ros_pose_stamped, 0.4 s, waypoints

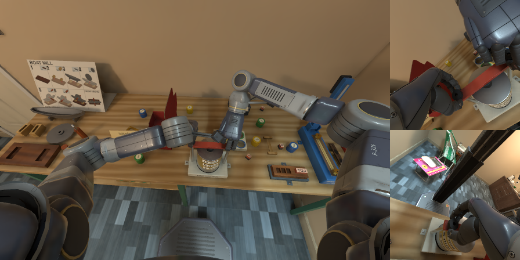R 430 -112 211, 0 0 -100, -97 25 0, 21, tips 14 28 124, 24 64 126, 6 64 125, -10 40 65, -21 39 58. L 431 44 212, 0 1 -100, -100 8 0, 21, tips 15 -26 124, 24 -62 126, 6 -61 125, -10 -40 65, -21 -39 59. Base. Camera 109 6 712, 60 5 -80, 8 -100 0
right_pose: {position: {x: 0.4297, y: -0.1121, z: 0.2107}, orientation: {x: -0.614, y: 0.790, z: 0.001, w: 0.000}}
right_gripper: {position: 0.0206}
right_thumb: {thumb_x: 0.0139, thumb_y: 0.0281, thumb_z: 0.1240}
right_index: {index_x: 0.0239, index_y: 0.0636, index_z: 0.1256}
right_middle: {middle_x: 0.0063, middle_y: 0.0637, middle_z: 0.1252}
right_ring: {ring_x: -0.0096, ring_y: 0.0402, ring_z: 0.0647}
right_little: {little_x: -0.0212, little_y: 0.0390, little_z: 0.0581}
left_pose: {position: {x: 0.4309, y: 0.0441, z: 0.2118}, orientation: {x: -0.680, y: 0.733, z: 0.004, w: 0.001}}
left_gripper: {position: 0.0206}
left_thumb: {thumb_x: 0.0154, thumb_y: -0.0263, thumb_z: 0.1244}
left_index: {index_x: 0.0239, index_y: -0.0624, index_z: 0.1258}
left_middle: {middle_x: 0.0061, middle_y: -0.0613, middle_z: 0.1248}
left_ring: {ring_x: -0.0096, ring_y: -0.0404, ring_z: 0.0647}
left_little: {little_x: -0.0210, little_y: -0.0390, little_z: 0.0585}
base: {forward: 0.0000, left: 0.0000, turn_left: 0.000}

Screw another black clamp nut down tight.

right_pose: {position: {x: 0.4292, y: -0.1131, z: 0.2112}, orientation: {x: -0.245, y: 0.969, z: 0.002, w: 0.002}}
right_gripper: {position: 0.0047}
right_thumb: {thumb_x: 0.0179, thumb_y: 0.0556, thumb_z: 0.1141}
right_index: {index_x: 0.0212, index_y: 0.0474, index_z: 0.1204}
right_middle: {middle_x: 0.0052, middle_y: 0.0509, middle_z: 0.1193}
right_ring: {ring_x: -0.0096, ring_y: 0.0402, ring_z: 0.0604}
right_little: {little_x: -0.0202, little_y: 0.0400, little_z: 0.0551}
left_pose: {position: {x: 0.4294, y: 0.0436, z: 0.2121}, orientation: {x: -0.329, y: 0.944, z: 0.002, w: 0.001}}
left_gripper: {position: 0.0041}
left_thumb: {thumb_x: 0.0175, thumb_y: -0.0543, thumb_z: 0.1142}
left_index: {index_x: 0.0213, index_y: -0.0466, index_z: 0.1197}
left_middle: {middle_x: 0.0055, middle_y: -0.0494, middle_z: 0.1197}
left_ring: {ring_x: -0.0096, ring_y: -0.0404, ring_z: 0.0605}
left_little: {little_x: -0.0206, little_y: -0.0390, little_z: 0.0546}
